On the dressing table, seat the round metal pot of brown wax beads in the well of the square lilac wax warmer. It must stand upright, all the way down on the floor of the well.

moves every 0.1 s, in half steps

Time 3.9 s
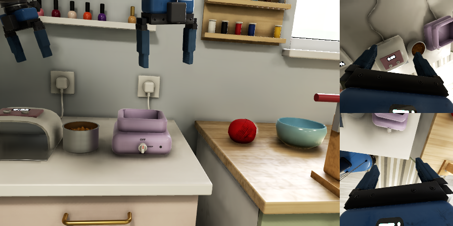C513 R499510409504599514588490547094e455480341 L404516468527595512589479460094e354488396

R504504501 L504502501
R494510508502498501500
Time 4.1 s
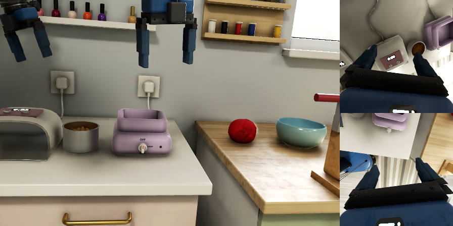C513 R499510409504599515588489547094e454480341 L404516468528595512589479460094e354488396

R480516517504494505500
R460528530506490509500 L503504500
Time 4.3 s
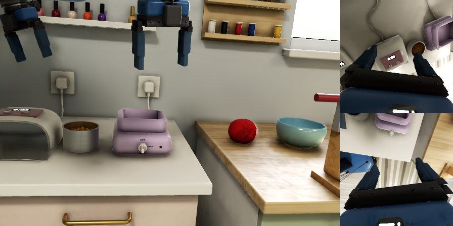C513 R495511411501599517587491549094e453481341 L404516468528595512589479460094e354488396

R440540543508486513500
R426546552509482514500
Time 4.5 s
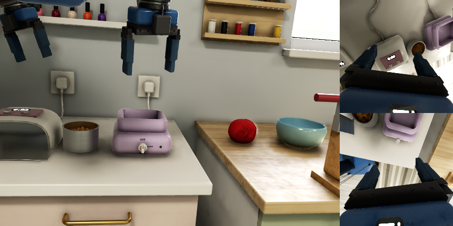C513 R487516416495598519584494554094e451481341 L404516468528595512589479460094e354489396

R421548556511480516500
R418548556511480516500
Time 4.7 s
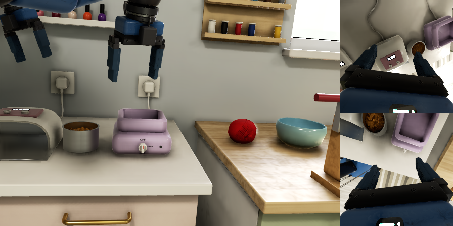C513 R478521423488597523580496560094e449482342 L404516468528595512589479460094e354489396

R417548558511480516500
R418548556512480517500
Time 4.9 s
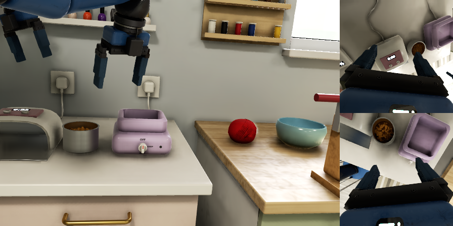C513 R468526429481595525575498566094e447482343 L404516468528595512589479460094e354489396

R418548556512480517500
R419548554514482515500
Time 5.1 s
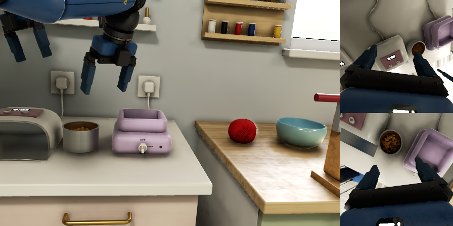C513 R459531435473592528570499571094e445481345 L404516468528595512589479460094e354489396

R423546552512482514500
R443544540509486512500
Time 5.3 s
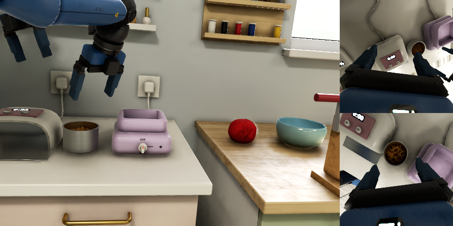C513 R450535440467590529565500576094e444480348 L404516468528595512589479460094e354489396

R469540524505492506500
R489530512
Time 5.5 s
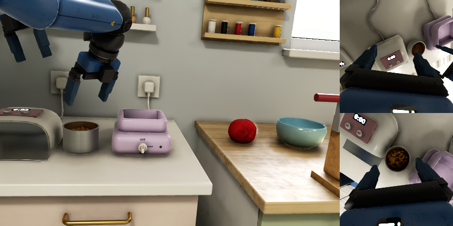C513 R447539442464589530564500577094e443479350 L404516468528595512589479460094e354489396

R499514504
hold
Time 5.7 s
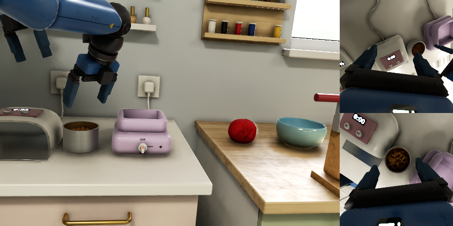C513 R447540442464589530564500577094e443479350 L404516468528595512589479460094e354489396

hold
R505504504
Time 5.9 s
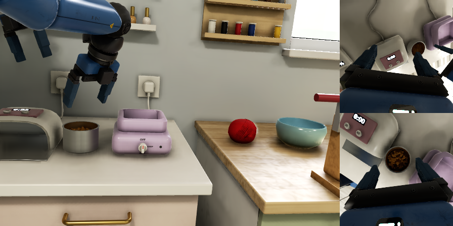C513 R447540442464589530564500577094e443479350 L404516468528595512589479460094e354489396

hold
R503506502 L505506504
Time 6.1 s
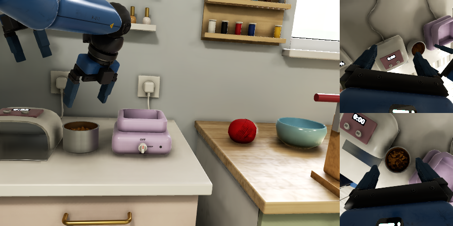C513 R447540442465589530564500577094e443479350 L404516468528595512589479460094e354489396

R504518501e484518498 L503516502e485516496
R504534501e484534498 L504530501e485534496
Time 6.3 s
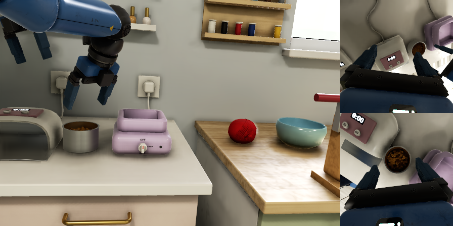C513 R447541442465589530564500577094e443480350 L404517468528595512589479460094e354489396

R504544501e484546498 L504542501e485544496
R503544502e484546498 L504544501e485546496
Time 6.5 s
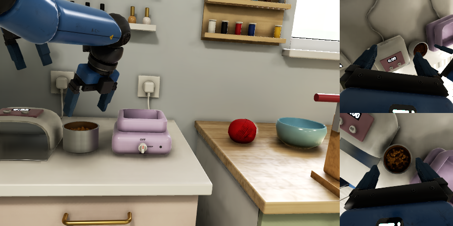C513 R447547442465589530564500577094e443484350 L404523468528595512589479460094e354494396

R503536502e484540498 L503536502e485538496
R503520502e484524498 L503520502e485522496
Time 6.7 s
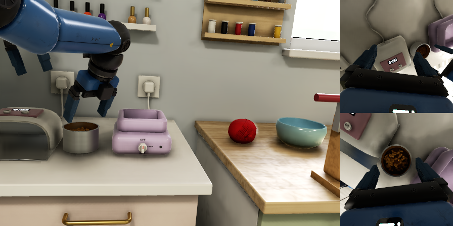C513 R447550442464589530564500577094e443489350 L404526468528595512589479460094e354498396

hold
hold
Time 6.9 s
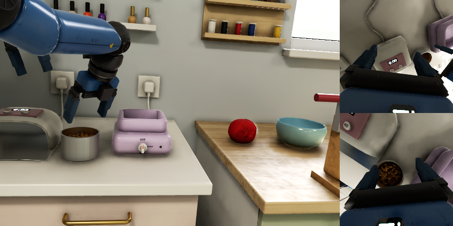C513 R447550442465589530564500577094e443489350 L404526468528595512589479460094e354499396

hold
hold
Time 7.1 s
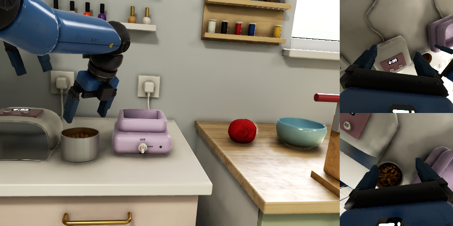C513 R447550442465589530564500577094e443489350 L404526468528595512589479460094e354498396

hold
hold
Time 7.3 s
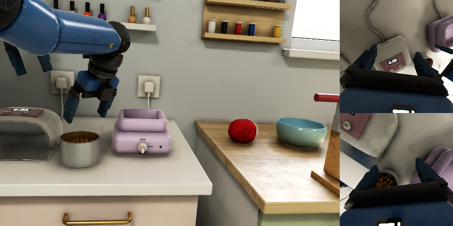C513 R447550442465589530564500577094e443489350 L404526468528595512589479460094e354498396

R505506494499506502500
R505506484499514502500
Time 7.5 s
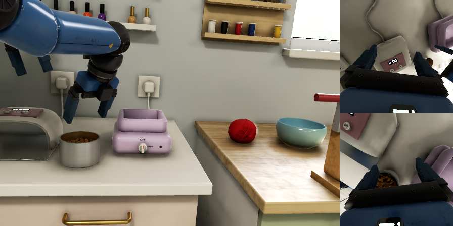C513 R447550441465589530565500576094e443490349 L404526468528595512589479460094e354498396

R506506469500522500500
R507504460500530500500
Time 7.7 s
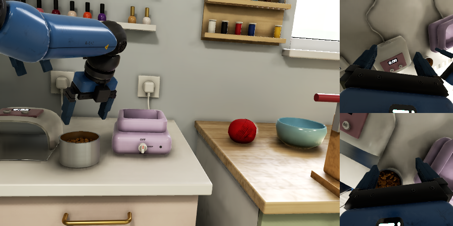C513 R448550437469589534573500568094e441493344 L404526468528595512589479460094e354498396

R506506455500534500500
R508506453500536500500
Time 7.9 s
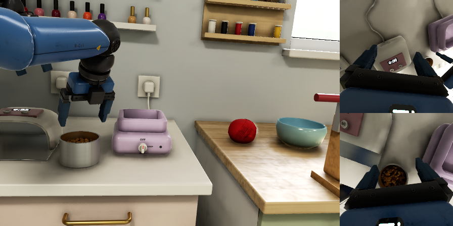C513 R448550431474589538582500557094e438497337 L404526468528595512589479460094e354498396

R507504450500536500500
R507504450499536502500
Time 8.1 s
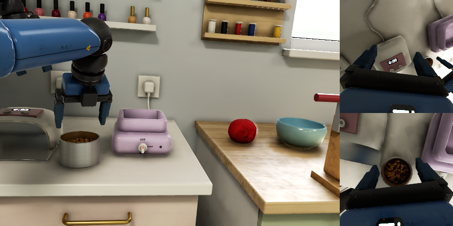C513 R448550427478589541588500548094e435500329 L404526468528595512589479460094e354498396

R508506453499534502500
R510506457500532500500
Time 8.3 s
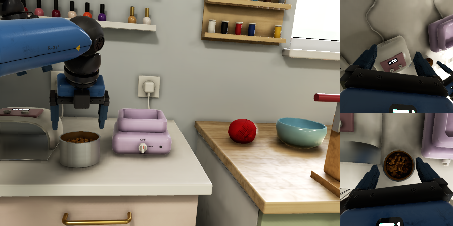C513 R449550421484589544594500533094e432502322 L404526468528595512589479460094e354498396

R507506468500524500500
R504506478500516500500
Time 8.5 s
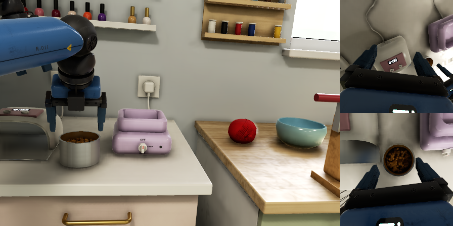C513 R449550417488588545597500525094e430503317 L404526468528595512589479460094e354498396

R504506491
R504504498
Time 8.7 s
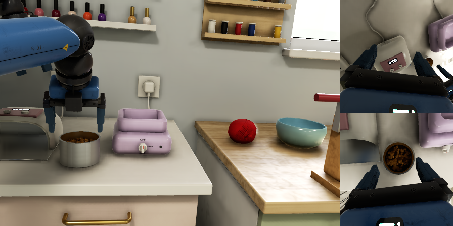C513 R449550416489588546597500523094e429503315 L404526468528595512589479460094e354498396

R504504501499500502500
hold
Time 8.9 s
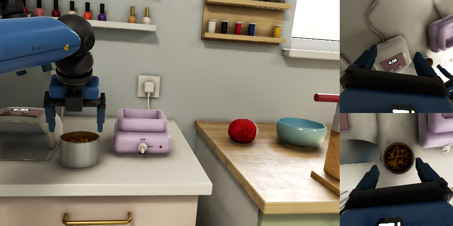C513 R450550416489588545597500523094e429503316 L404526468528595512589479460094e354498396

R503506502
R507510508500496500500
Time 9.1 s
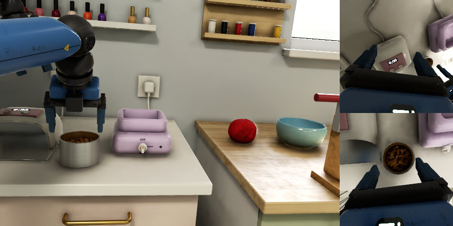C513 R450550416489589545597501523094e429503316 L404526468528595512589479460094e354498396

R510516513500494500500
R509522514
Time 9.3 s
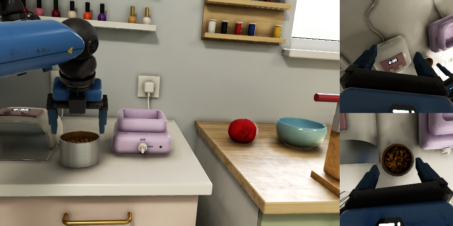C513 R450552418488588545597500525094e430503317 L404526468528595512589479460094e354498396

R504526515
R501530516
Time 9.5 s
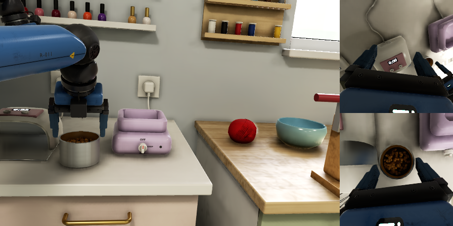C513 R450555420488589545597501525094e430503319 L404526468528595512589479460094e354498396

R498534516
R498536516
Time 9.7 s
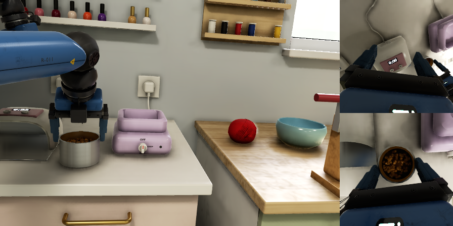C513 R450558421488589545597500525094e431502320 L404526468528595512589479460094e354498396

R499534514
R501522508
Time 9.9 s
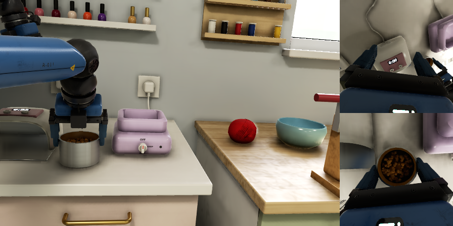C513 R449561423488589545597500525094e431502322 L404526468528595512589479460094e354498396

hold
hold
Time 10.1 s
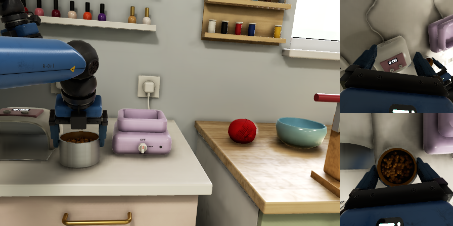C513 R449561423488588545597500525094e431502322 L404526468528595512589479460094e354498396

hold
hold
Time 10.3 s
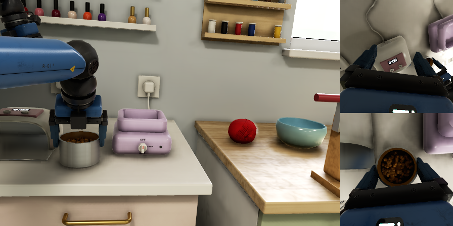C513 R449561423488588545597500525094e431502322 L404526468528595512589479460094e354498396

hold
R508506503
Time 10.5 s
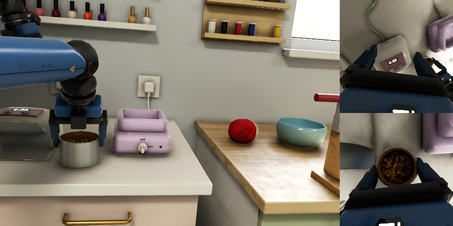C513 R449561423488588545597500525094e431502322 L404526468528595512589479460094e354498396

R508508503
hold
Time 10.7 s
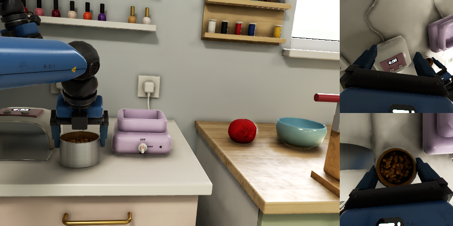C513 R450562423488588545597500525094e431502322 L404526468528595512589479460094e354498396

hold
R503504500500500500460
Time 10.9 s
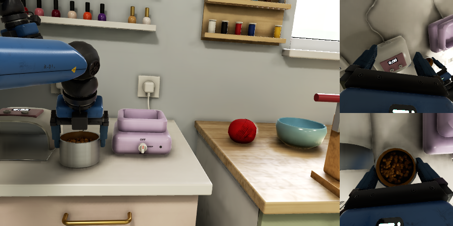C513 R450562423488588545597500525094e431502322 L404526468528595512589479460094e354498396

R503504500500500500460
R504504501500500500460
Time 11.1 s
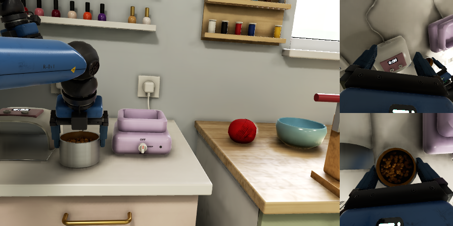C513 R450562423488588545597500525094e431502322 L404526468528595512589479460094e354498396

hold
R504506501499500502460
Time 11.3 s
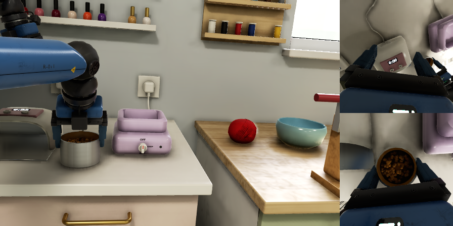C513 R450562423488588545597500525089e431502322 L404526468528595512589479460094e354498396

R503506502499500502490
R503506502500500500490
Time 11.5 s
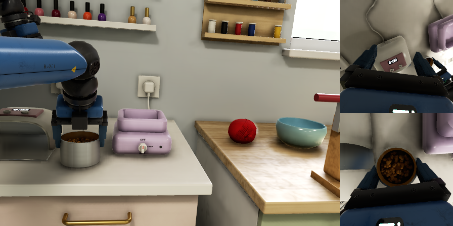C513 R450562423488588545597500525089e431502322 L404526468528595512589479460094e354498396

R503496502500498500490
R503478500
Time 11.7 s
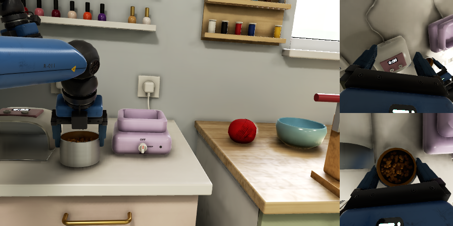C513 R450560423488589545597500526089e431502322 L404526468528595512589479460094e354498396

R505452504500500500500
R504428501
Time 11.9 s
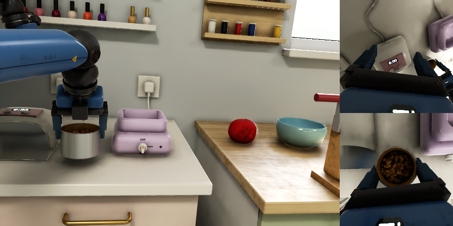C513 R450554423488589545597500526089e431502322 L404526468528595512589479460094e354498396

R510414507 L503502500
R518412516
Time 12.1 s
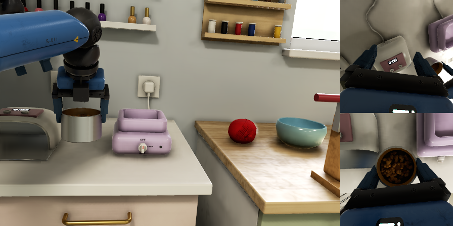C513 R451544424488589545597500526089e432502323 L404526468528595512589479460094e354498396

R534422535500504500500
R551438556500512500500
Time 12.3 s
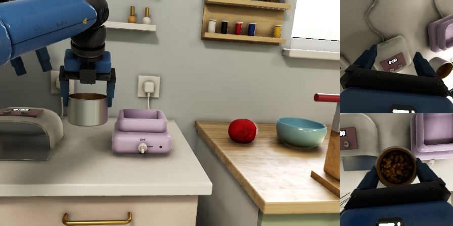C513 R455535428489589545597500523089e434500327 L404526468528595512589479460094e354498396

R564460568500518500500
R570482573500520500500
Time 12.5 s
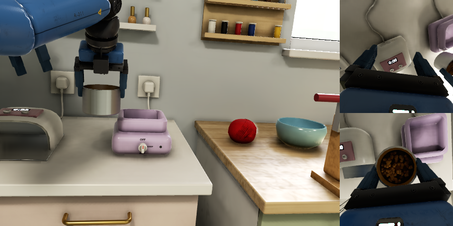C513 R462532436492589546599500516089e438498335 L404526468528595512589479460094e354498396

R572496577502518501500
R572502577502518501500
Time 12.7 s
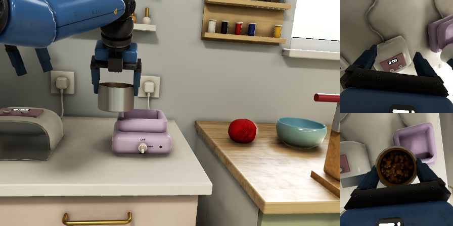C513 R469531444495589546600501509089e442493343 L404526468528595512589479460094e354498396

R569508572500514500500
R565514566501510498500
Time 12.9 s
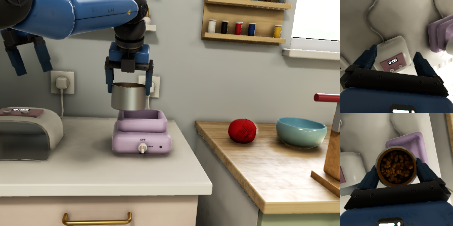C513 R477532452497589546600501504089e447488351 L404526468528595512589479460094e354498396

R554516555501506498500
R539514542
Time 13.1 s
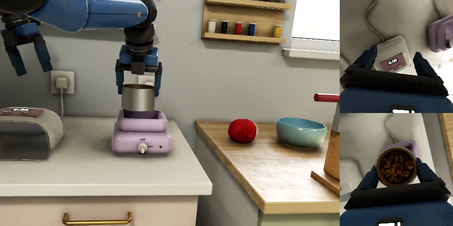C513 R482534457499589546600501502089e451482357 L404526468527595512589479460094e354498396

R522510524
R510506510
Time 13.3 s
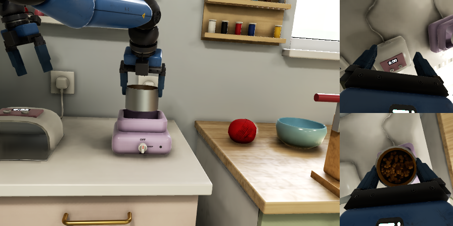C513 R483534459499589546600500502089e453479360 L404526468527595512589479460094e354498396

hold
hold
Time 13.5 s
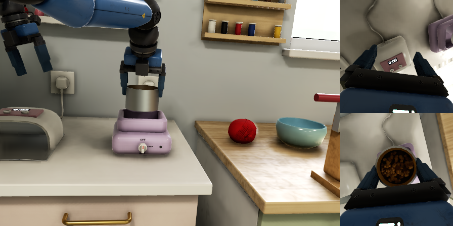C513 R483534459499588547600500502089e453478360 L404526468528595512589479460094e354498396

hold
hold
